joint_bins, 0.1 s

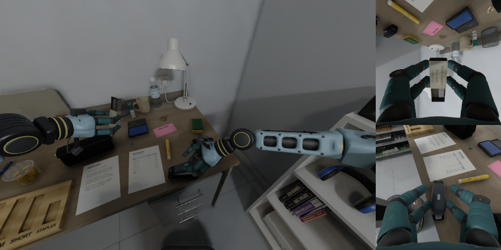R joints 97 50 -112 118 122 -30 43, 405 -2 100, 0 77 -64, 100 1 0, 41, tips 18 -29 131, 19 29 131, -19 22 133, -19 -21 132. L joints 93 99 -86 136 77 -36 -71, 489 272 244, 79 -37 -49, 43 90 1, 29, tips 19 22 131, 19 -23 131, -19 -22 131, -19 22 131. Torso joints 583. Base. Head 0 42. Camera 136 1 540, 74 0 -67, 0 -100 0

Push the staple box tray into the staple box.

124 129 128 126 127 129 124 94 128 128 128 128 128 128 128 128 128 128 128 128 128 128 128 128 128 128 128 32 128 128 128 128 128 128 128 128 128 128 128 128 128 128 128 128 128 128
